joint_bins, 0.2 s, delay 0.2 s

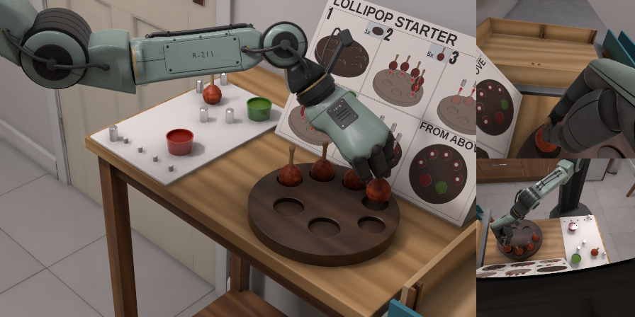R joints 61 49 48 -27 -59 81, 437 -759 940, 38 -27 -89, -59 -81 0, 0, tips 20 43 149, 23 63 151, 8 53 78, -13 51 70. Torso joints 660. Camera -548 -942 1602, 76 34 -56, 42 -91 2

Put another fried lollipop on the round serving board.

128 128 124 127 132 130 0 128 128 128 128 128 128 128 128 128 128 128 128 128
